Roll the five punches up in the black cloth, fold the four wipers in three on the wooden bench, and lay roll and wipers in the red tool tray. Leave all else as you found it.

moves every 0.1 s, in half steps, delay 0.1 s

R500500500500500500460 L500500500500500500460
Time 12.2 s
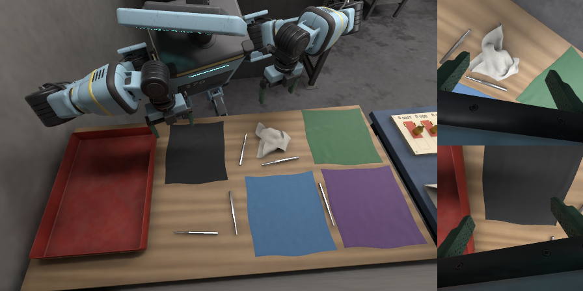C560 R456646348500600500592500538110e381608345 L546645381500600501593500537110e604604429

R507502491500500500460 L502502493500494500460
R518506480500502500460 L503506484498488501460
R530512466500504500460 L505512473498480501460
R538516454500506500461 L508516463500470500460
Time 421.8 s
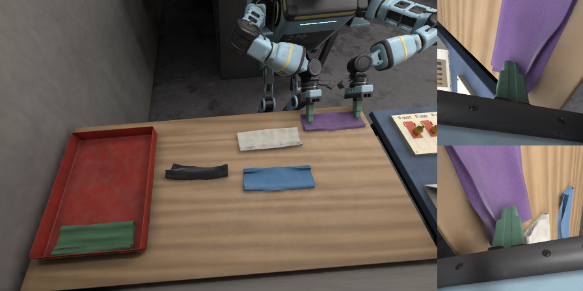C560 R590686383506566425506425434000e517618430 L642687388506566425495575566000e710626447

R495504555e496496501 L495504557e504500500
R496504548e498498501 L496504548e503500503
R497504537e500498500 L497504539
R498504529 L498504529
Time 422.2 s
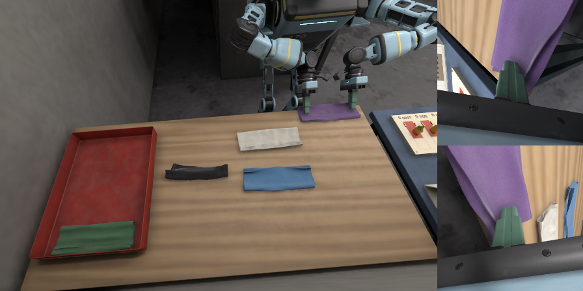C560 R589686395506566425505425434000e517617431 L641687400505566425495575566000e711626448

R497504516 L499504515
hold
hold
hold
R498486518499500498500 L500488517498500501500
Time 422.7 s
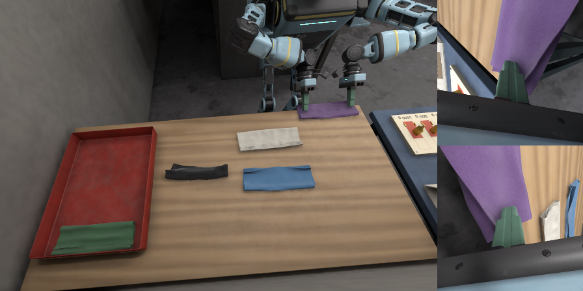C560 R589686397506566425505425434000e517617431 L641687403506566425495575566000e711626448

R498470535496500500500 L497472533496500500500
R497460539 L497460537
R497462537 L496464536
R497476520 L499480522
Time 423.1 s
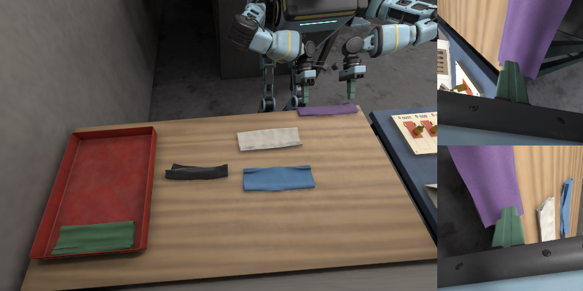C560 R588680405506565424505424436000e516614432 L641681409506565424495576564000e711623448

L500492506
hold
hold
R501500502500500500540 L500502500500500500540
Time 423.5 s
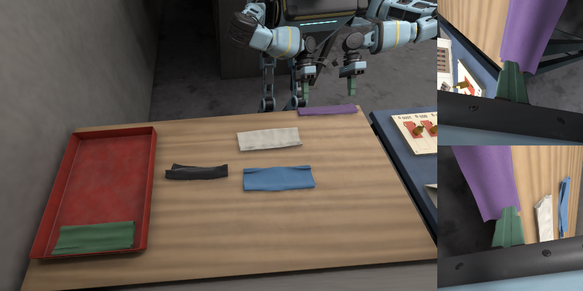C560 R588678406506565424505424435000e516612432 L641679411506565424495576564000e711622449

R500504506499500498540 L500504504498500501540
R501508508499500498540 L499508509500500500540
R498510511500500500540 L498510511500500500540
R499512515500500500540e511500496 L499512513500500500540e491500499
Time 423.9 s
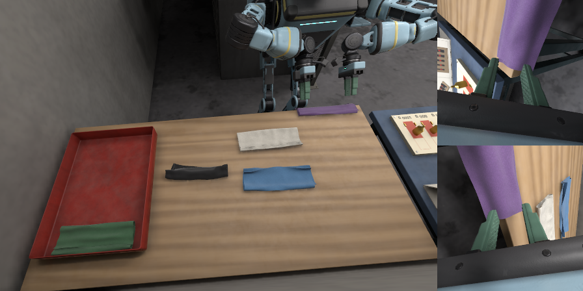C560 R588679407506564424505423436042e516613432 L641680412506565424495576564040e711622448

R499512513500500500527 L499510513500500500528
R499506509 L499506509
R500504504 L500506504
hold
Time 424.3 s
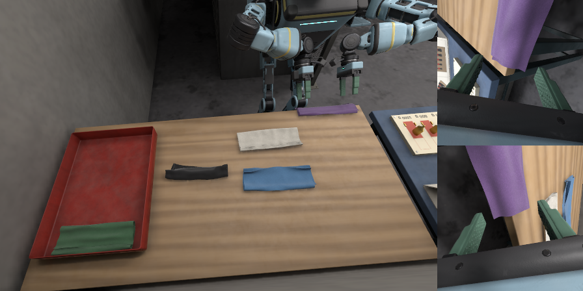C560 R588680410506564424505423436076e517613431 L640682415506564424495577564076e710623448

hold
hold
R500498500500500500460 L499496498500500500460
R501494497500500500460 L500494496500500500460
R500490496500500500460 L502492493500500500460
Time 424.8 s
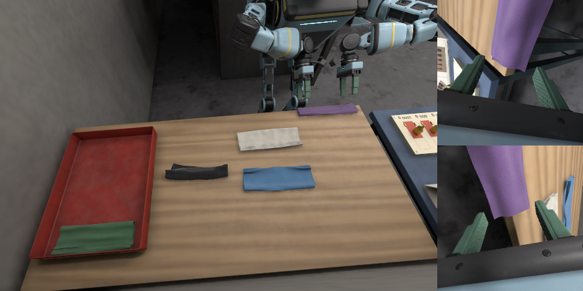C560 R588680410506564424505424436062e517613431 L640681415506564424495577564063e710623448

R500490496500500500460 L502490493500500500460
R500492496500500500460 L500490494500500500460
R499494498 L499494496500500500473
hold
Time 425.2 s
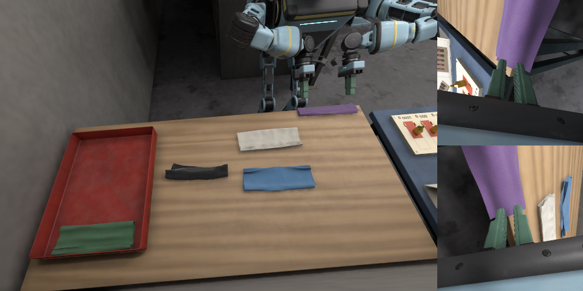C560 R588678409506564424505424436005e517612432 L640680413506564424495576564006e711622448

hold
hold
R502498471503500501500 L503498473502500499500
R505500445504500500500 L504498447504500500500
R505510438509500501500 L505508438509500501500
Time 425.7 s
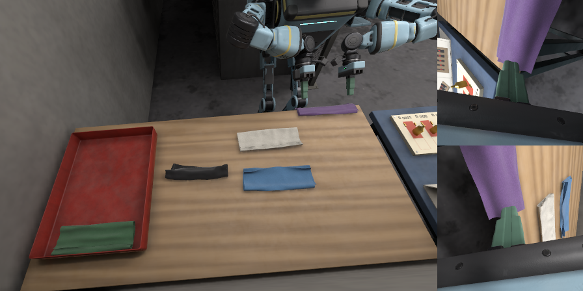C560 R588678407506565424505424435000e516612432 L641679411506565424495576565000e711621448

R504520447511500500500e496506500 L506520447511500500500
R502514470506500500500 L503514469
R501504491 L501504491
hold
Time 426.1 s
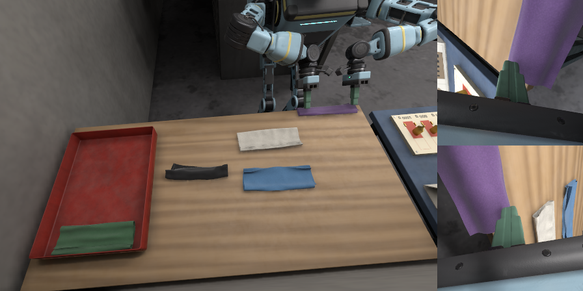C560 R589681396506570428505428431000e515613432 L642682400506569428495572569000e712623449

L500500500
R500502500 L500502500
R500512500 L500512500
R500522500 L499520498
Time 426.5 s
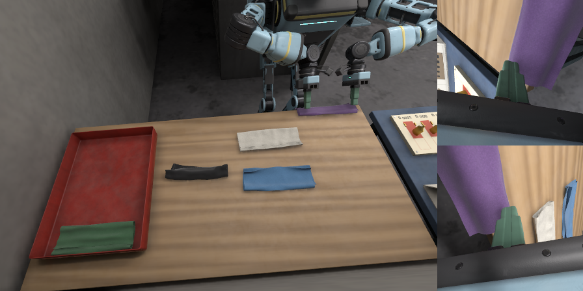C560 R589681396506569428505428431000e515613432 L641682400506569428495572569000e712623449

R500526500 L499526498
R499524498 L499524498e494508496
R500516500 L500514500
hold
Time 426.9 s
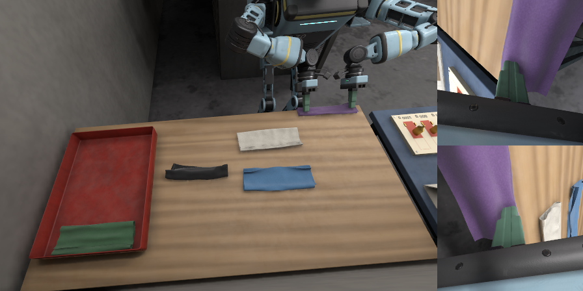C560 R589686396506569428505428431000e516617431 L641687400506569428495572569000e711626448

L502506499503500501500
hold
hold
R500504489 L502504493
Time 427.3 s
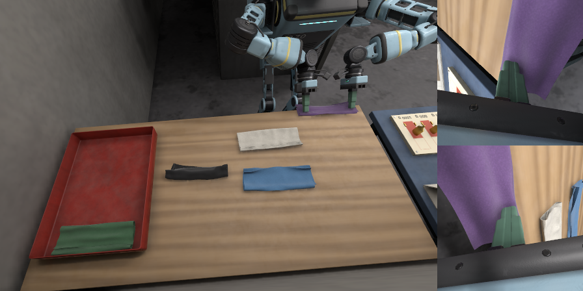C560 R589686396506569428505428431000e516617431 L641687400505569428494572569000e711625448

R501504480 L503504484
R501504474 L501504480
R500504477 L502504482
R499504485 L502504489
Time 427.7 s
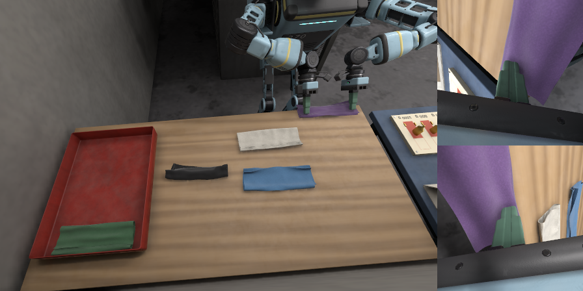C560 R589686393506569428505428431000e516617431 L642687397505569428494572569000e711625448

hold
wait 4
L499502498
L499490498
L500476500
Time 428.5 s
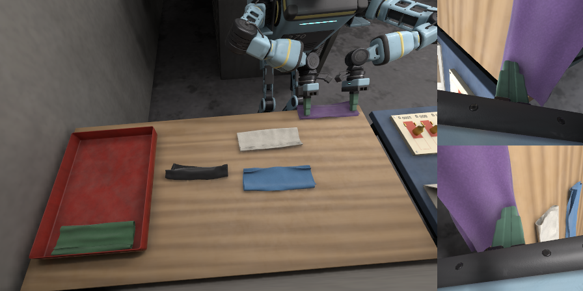C560 R589686391506569428505428431000e516618431 L642687396505569428494572569000e711626448

L500464513496500500500
L497462527489500500500
L497470539482500498500
L496480548480500497500e492494496
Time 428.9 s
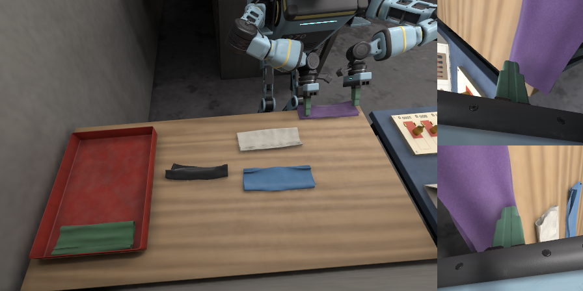C560 R589686391506569428505428431000e516618431 L641680399505567426495575566000e712622449

L495494551476500498500e486502490
L496502546476500498500e482514485
L497506533480500499500e480516486
L499504520487500499500
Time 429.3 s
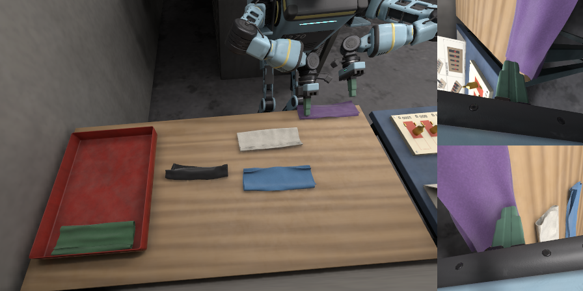C560 R589686391506569428505428431000e516618431 L641678410506553415496585553000e709623447

L500502511493500498500
hold
hold
hold
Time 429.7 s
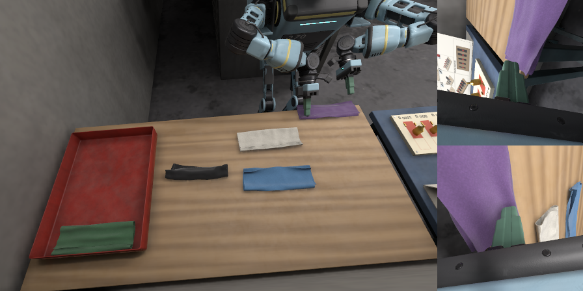C560 R589686391506569428505428431000e516618431 L641678413506547412497588547000e707625446

hold
L500506500500500500540
L500512500500500500540
L500518500500500500540
L501522502500500500540
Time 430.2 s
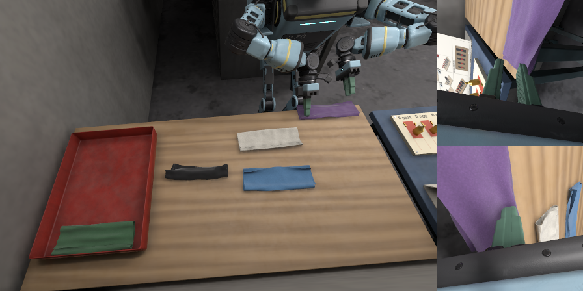C560 R589686391506569428505428431000e516618431 L640680413506547412497588547028e707626446

L499522503500500500540
L499522503500500500535
L501518502
L501512502
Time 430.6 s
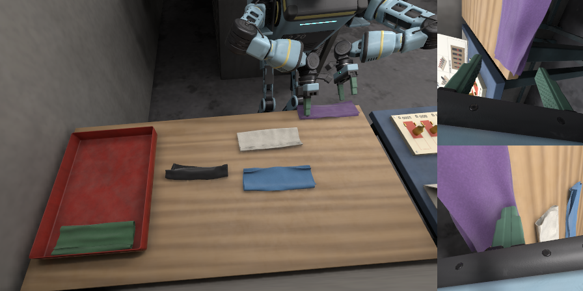C560 R589686391506569428505428431000e516618431 L640684413507547412497588547084e706629445

hold
hold
hold
L500506487
L501512474
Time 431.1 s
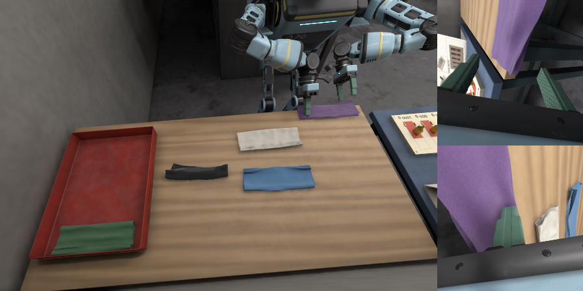C560 R589686391506569428505428431000e516618431 L641685414506547412497588547084e706630444

L503516469
L502514471
L502510482
hold
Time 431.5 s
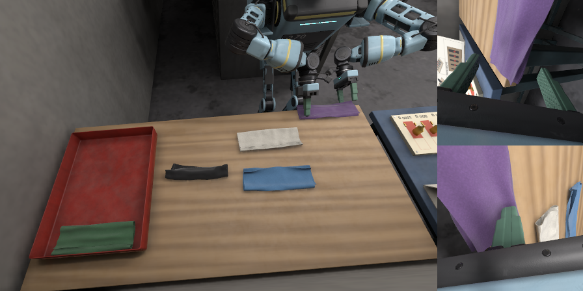C560 R589686391506569428505428431000e516618431 L641688408506547412497588547084e707631445

hold
hold
L500500500500500500494
hold
L500500500500500500494
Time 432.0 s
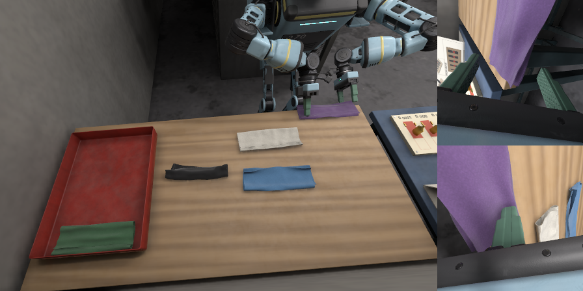C560 R589686391506569428505428431000e516618431 L641689407506547412497588547081e707632445

L499500498500500500494
L499500498500500500494e493492498
L500500500500500500494e497492499
L500500500500500500494
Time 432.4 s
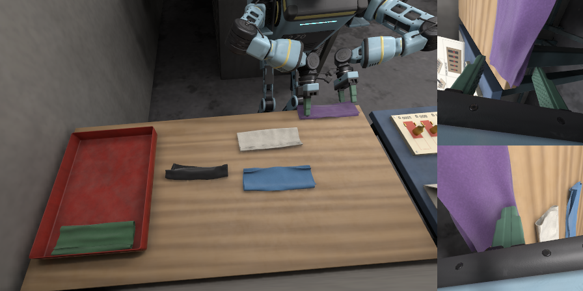C560 R589686391506569428505428431000e516618431 L641689407507547412497588546069e707631445

L500500500500500500494
L499500498500500500494
L500500500500500500494
L500500500500500500494
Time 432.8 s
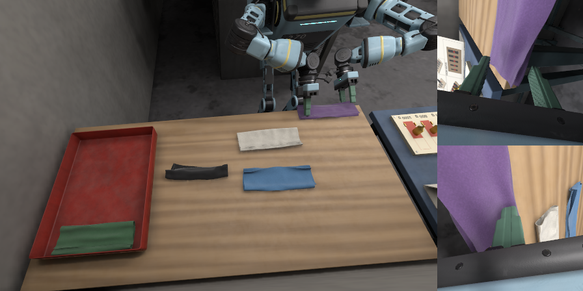C560 R589686391506569428505428431000e516618431 L641689407507547412497589546057e707631445

L500500500500500500494
L499502498500500500494
L499502498500500500494
L500500500502500499494
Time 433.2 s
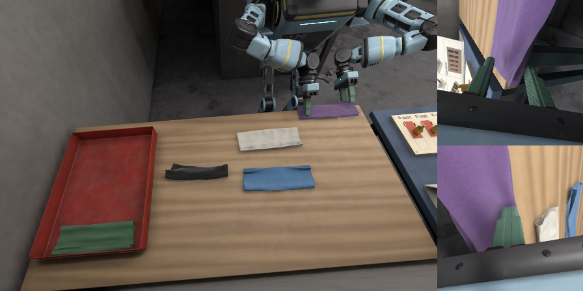C560 R589686391506569428505428431000e516618431 L641689407507546412497589546045e707631445

L500500500502500499494
L500500500500500500494
L500500500500500500494
L500500500500500500494
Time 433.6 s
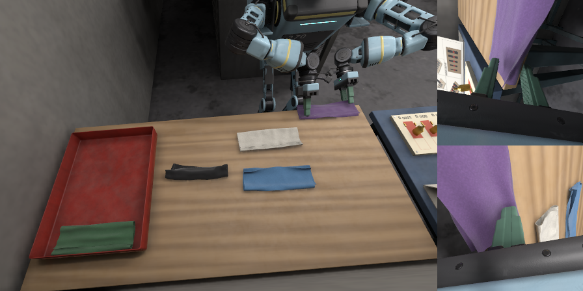C560 R589686391506569428505428431000e516618431 L641689407507547412497588547033e707631445

L500500500500500500494
L500500500500500500494
L500500500500500500494
L499500498500500500494
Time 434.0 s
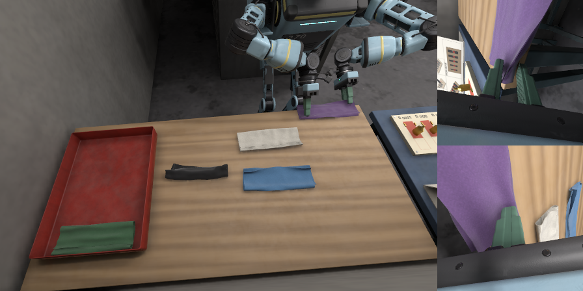C560 R589686391506569428505428431000e516618431 L641689407507547412497588547021e707631445

L499502498500500500494
L500502500500500500495
L500500500500500500496
L500500500500500500497
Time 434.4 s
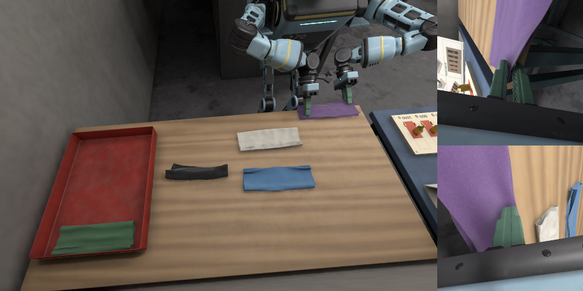C560 R589686391506569428505428431000e516618431 L641689407507547412497588547009e706631445

hold
L500500500500500500497
hold
hold
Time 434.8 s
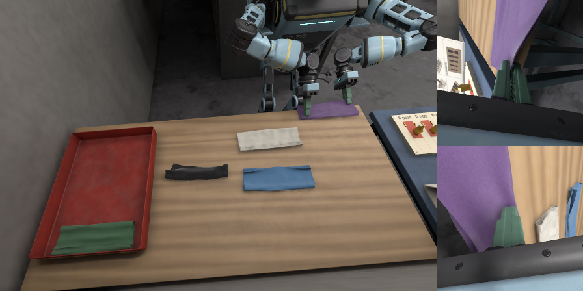C560 R589686391506569428505428431000e516618431 L641689407507547412497588547004e706631445

L499502498500500500504
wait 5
R499490498
R500476500e500478506
R500462511496500500500
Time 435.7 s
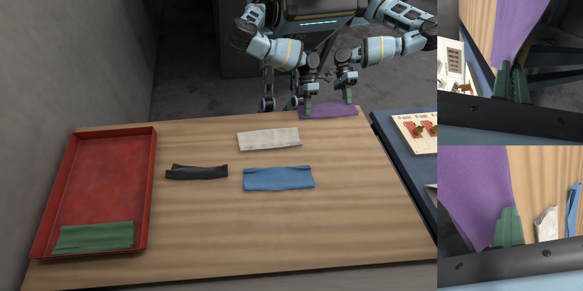C560 R589684391506569428505428431000e515617431 L641689407507547412497589546004e706631445

R499460526489500500500
R496468540485500499500
R495480551480500499500
R496490553476500498500e521500492
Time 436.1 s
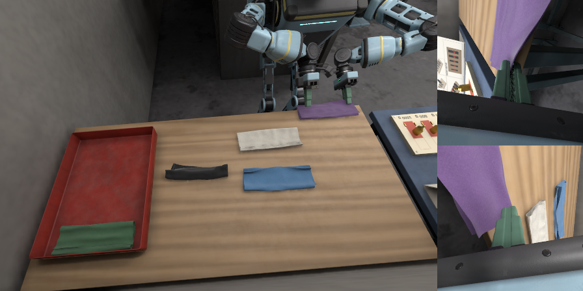C560 R589677398506563422505422437000e515613433 L641689407507547412497589546004e706631445

R498500548474500499500
R498504535478502499500
R498506522487502499500
R500502511493500498500
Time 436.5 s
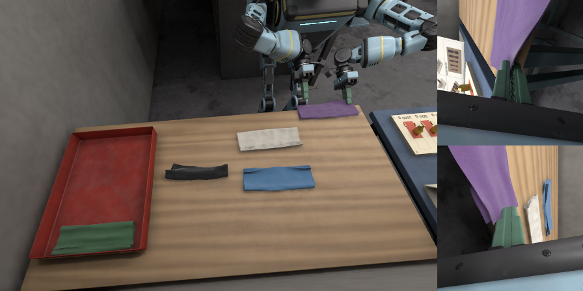C560 R588677407506549413504413452000e520615430 L641689407507547412497588546004e706631445

hold
hold
hold
R500506500500500500540
R500512500500500500540
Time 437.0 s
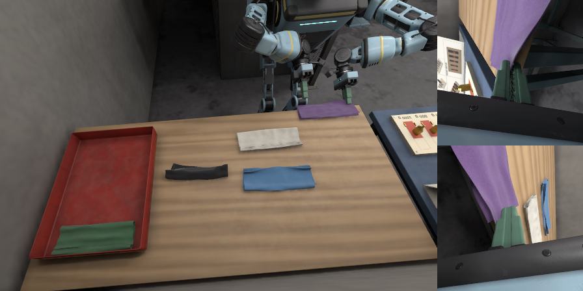C560 R588677408507547412503412453000e522616429 L641689407507547412497589546004e706631445

R499518503500500500540
R499520503500500500540
R499522503500500500540
R501522502500500500540
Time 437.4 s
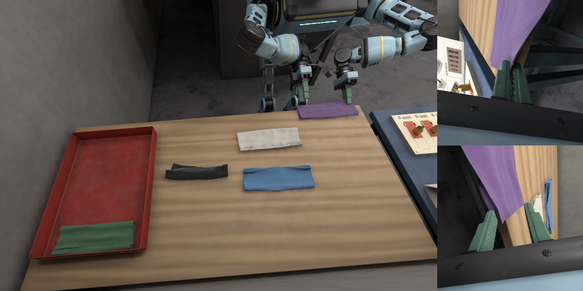C560 R588681408507547412504412453047e523618428 L641689407507547412497588546004e706631445

R501516502500500500529
R501510502
R501506502
hold
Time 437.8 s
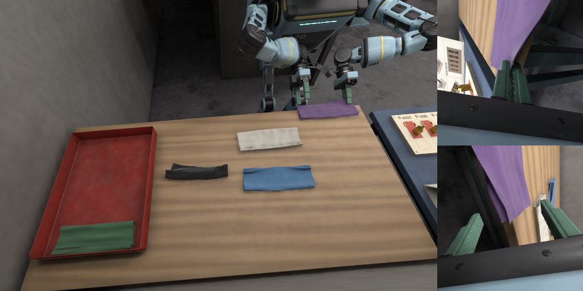C560 R588684409507547412503412453084e524621428 L641689407507547412497588546004e706631445

hold
R500506487
R501514474e498500501
R502516470
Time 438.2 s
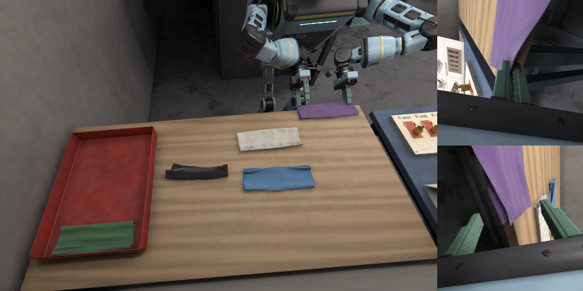C560 R588685407507547412504412453084e524622428 L641689407507547412497589546004e706631445

R503514473
R500508483
R500502494
hold
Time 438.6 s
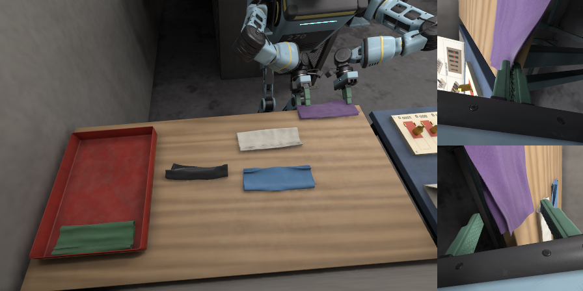C560 R588687402507547412504412453084e523622428 L641689407507547412497589546004e706631445

hold
R500500500500500500460
R500500500500500500460
R500500500500500500460
R500500500500500500460
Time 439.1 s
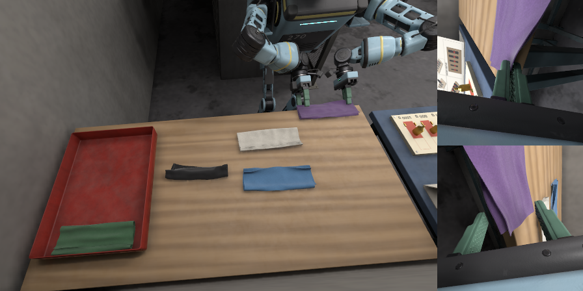C560 R588687402507547412504412453061e523622428 L641689407507547412497589546004e706631445

R500502500500500500460
R500502500500500500467
R500500500
hold
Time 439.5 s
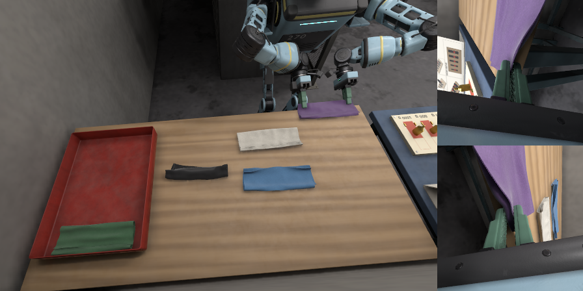C560 R588688402507547412504412453010e523622428 L641689407507547412497589546004e706631445

hold
hold
R500486496502500499500 L501488497503500501500
R501472491503500501500 L502472493
R501460487504500500500 L501458485504500500500
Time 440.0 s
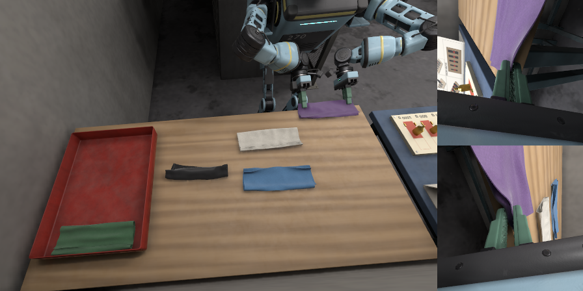C560 R588686402507547412503412453010e523622428 L641688407507547412497588547004e707630445

R502454482506500500500 L501452478506498500500
R502450476509500501500e477452519 L501448474509500501500
R502450471509500501500 L502450471509500501500
R502450471509500501500 L505450468507500502500e513460517
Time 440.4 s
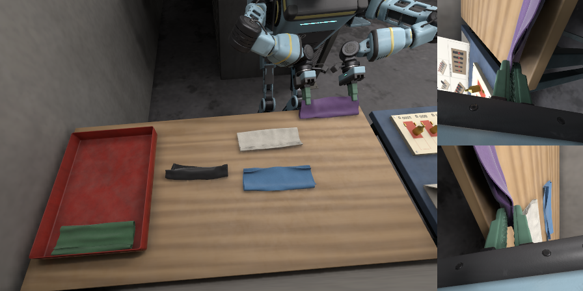C560 R589677398506551414504414449010e518613431 L641678403507551415496586551004e710623447

R502450470509500501500 L503450469507500502500
R502450470506500500500 L502450470509500501500
R502452470506500500500 L502452470506500500500
R502452470506500500500 L503452469506500500500
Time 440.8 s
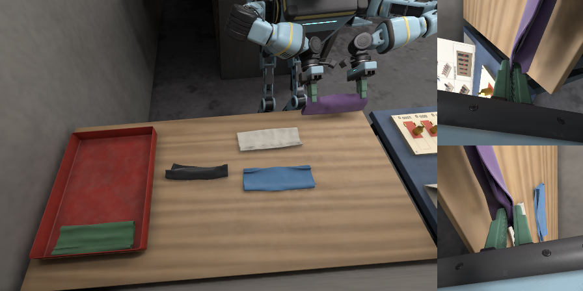C560 R589666391506557418504418444010e515606435 L642667396506557418495582557004e712615451

R502452471504500500500e497472514 L502452470
R503456473504500500500e500478511 L503456473504500500500
R502462476504500500500e500494504 L502462476504502500500
R501472480e496506500 L501470480
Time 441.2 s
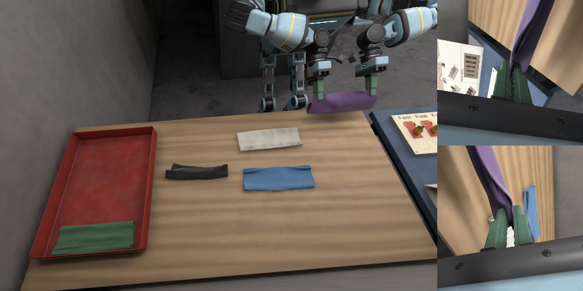C560 R590655385506560420504420440010e513601438 L642657389506560420495580560004e712610453

R501480487e495510498 L500478487503500501500
R500488494500500500500e497506499 L500488494
R499496498e500500500
hold
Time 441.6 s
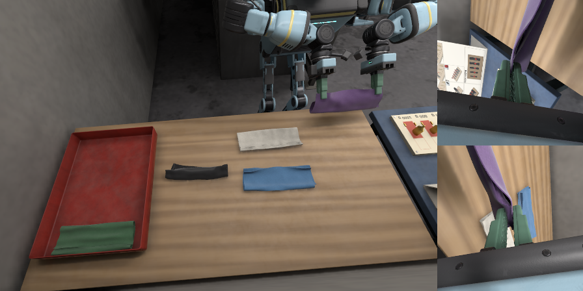C560 R590651382506561421504421439010e512602438 L642652386505562422495579562004e712608453

hold
hold
hold
hold
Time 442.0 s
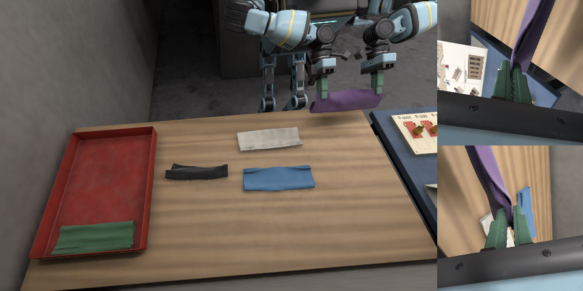C560 R590651382506561421504421439010e512602438 L642652386505562422495579562004e712608453

hold
hold
hold
hold
